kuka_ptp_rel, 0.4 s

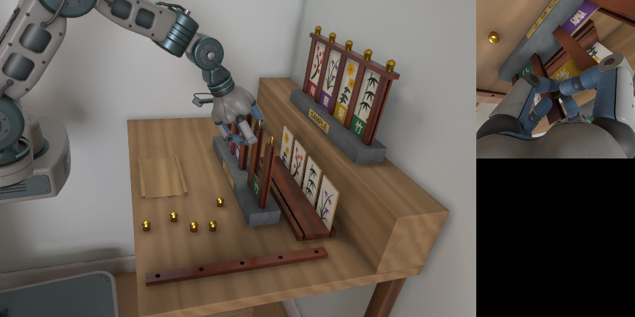R joints 86 -95 28 94 8 28 8, 614 -121 162, 50 -4 -87, 86 -6 50, 0, tips 0 -1 152, 21 0 125, 0 17 161, -21 0 125. Torso joints 587. Base. Camera 250 -878 595, 35 79 -50, 93 -36 9

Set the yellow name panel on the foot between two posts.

PTP_REL {A1 -0.31, A2 0.44, A3 7.85, A4 3.38, A5 -0.60, A6 -11.19, A7 1.37}
